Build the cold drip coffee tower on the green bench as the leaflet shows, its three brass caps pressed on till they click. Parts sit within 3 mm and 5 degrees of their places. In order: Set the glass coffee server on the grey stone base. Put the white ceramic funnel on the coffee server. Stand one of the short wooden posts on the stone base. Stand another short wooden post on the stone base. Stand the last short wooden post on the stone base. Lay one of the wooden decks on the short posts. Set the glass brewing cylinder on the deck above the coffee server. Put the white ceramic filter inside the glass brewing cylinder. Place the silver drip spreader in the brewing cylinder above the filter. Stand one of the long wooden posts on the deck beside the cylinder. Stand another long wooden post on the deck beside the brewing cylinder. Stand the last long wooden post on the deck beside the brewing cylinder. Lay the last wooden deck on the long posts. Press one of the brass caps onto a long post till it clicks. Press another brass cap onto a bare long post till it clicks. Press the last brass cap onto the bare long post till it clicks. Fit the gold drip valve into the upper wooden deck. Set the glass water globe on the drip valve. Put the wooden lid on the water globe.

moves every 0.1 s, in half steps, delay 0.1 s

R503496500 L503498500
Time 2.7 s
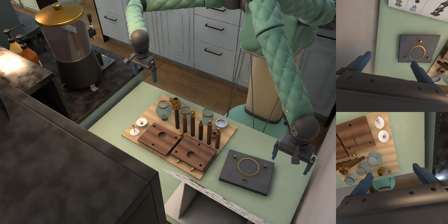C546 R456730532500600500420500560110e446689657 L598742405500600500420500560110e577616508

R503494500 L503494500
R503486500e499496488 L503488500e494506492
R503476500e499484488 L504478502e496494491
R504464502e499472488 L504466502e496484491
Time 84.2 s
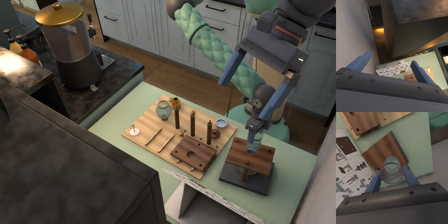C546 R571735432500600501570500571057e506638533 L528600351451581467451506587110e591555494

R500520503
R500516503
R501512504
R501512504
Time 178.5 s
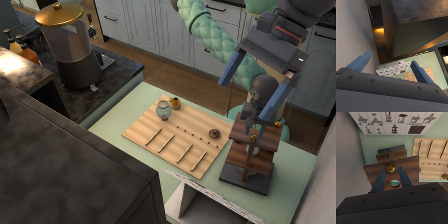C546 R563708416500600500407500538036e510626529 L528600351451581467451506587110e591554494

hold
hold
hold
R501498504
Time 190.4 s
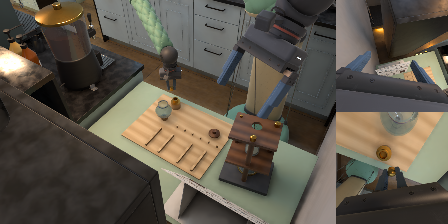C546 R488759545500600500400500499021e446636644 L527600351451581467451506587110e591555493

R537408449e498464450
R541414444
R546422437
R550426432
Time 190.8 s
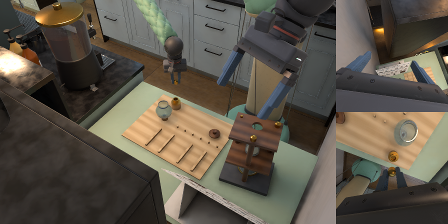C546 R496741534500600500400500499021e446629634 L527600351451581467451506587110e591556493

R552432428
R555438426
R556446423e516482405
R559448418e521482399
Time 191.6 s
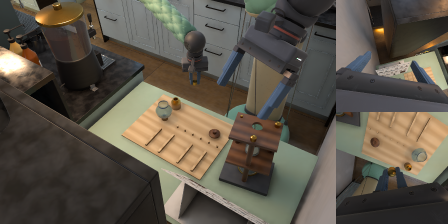C546 R518718501500600500400500499021e454620598 L527600351451581467451506587110e591554493

R564466415e543502398 Le504542465
R564470415e545504404
R563470413e551504402
R563476413e555508404
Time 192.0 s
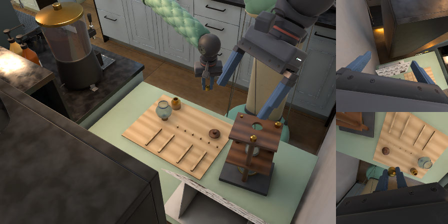C546 R531712483500600500400500499021e463619578 L527600351451581467451506587110e591555494

R563472413e559504406
R563472413
R563470413
R561476417
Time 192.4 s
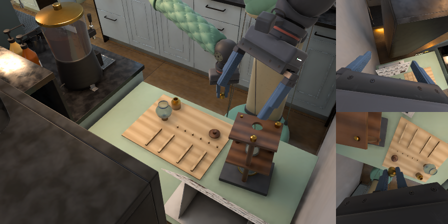C546 R544707464500600501400500499021e475617561 L527600351451581467451506587110e591555494

R554480427
R545486439
R533498454
R526506464
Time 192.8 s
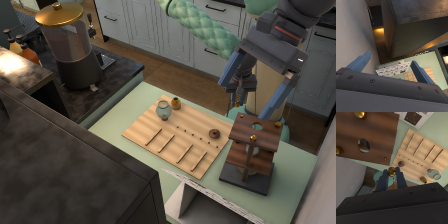C546 R555704449500600501400500499021e485619549 L528601351451581467451506587110e591555494

R514506482
R507500495
hold
hold
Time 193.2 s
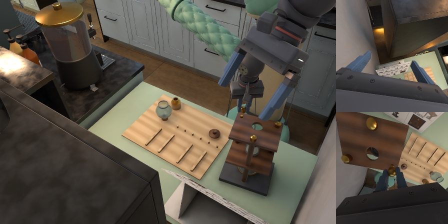C546 R558706445500600500400500499021e488620546 L528601351451581467451506587110e591555494

hold
R500496503
R498496504
R496496505
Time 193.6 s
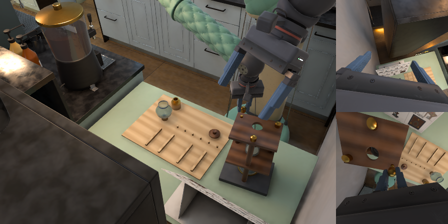C546 R558705445500600500400500499021e488620546 L528600351451581467451506587110e591555494

hold
hold
hold
R501514502
R503530500
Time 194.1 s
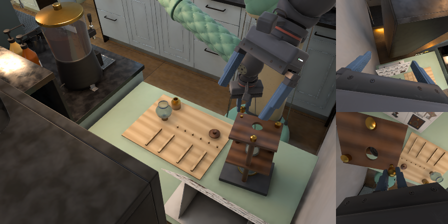C546 R557706445500600500400500499021e488620546 L528600351451581467451506587110e591555494

R504532502
R502522503e510522490
R500516503e510520490
R500512503e510522490
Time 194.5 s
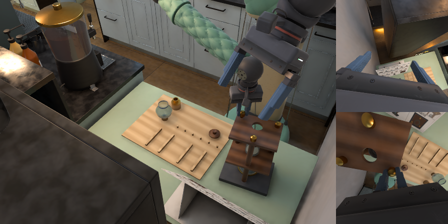C546 R558712445500600500400500499021e488623546 L528601351451581467451506587110e591555494

R501508504e509520491
Le506538461
hold
hold
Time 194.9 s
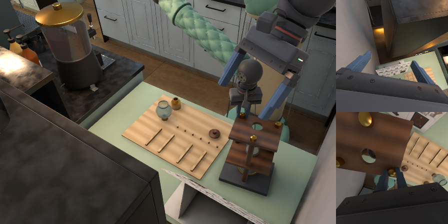C546 R558714445500600500400500499021e489623545 L528600351451581467451506587110e591555494

hold
hold
R500498503500500500515
hold
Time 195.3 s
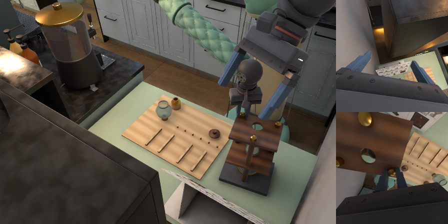C546 R558714445500600500400500499021e489623545 L528600351451581467451506587110e591555494

hold
hold
R501490504
R501478504
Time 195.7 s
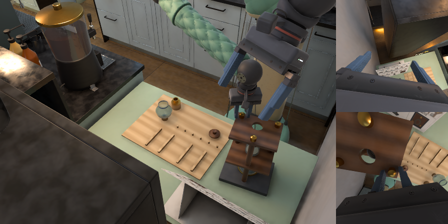C546 R558714445500600500400500499036e489623545 L528601351451581467451506587110e591555494

R500470503
R500470503
R501478504
R501488504
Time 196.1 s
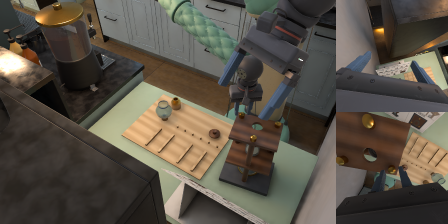C546 R557709445500600500400500499036e488620546 L528600351451581467451506587110e591555494

hold
R501496502500500500464
hold
hold
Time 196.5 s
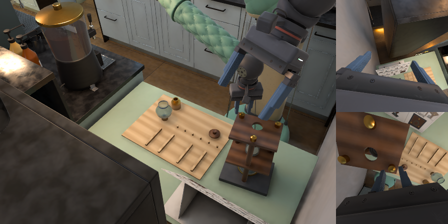C546 R558708445500600500400500499035e488620546 L528601351451581467451506587110e591555494

hold
hold
hold
R500498503
R500504503
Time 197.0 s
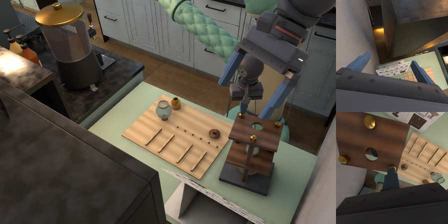C546 R558708445500600500400500499000e488620546 L528600351451581467451506587110e591555494

R501508504
R501512504
R500512503
R500518503
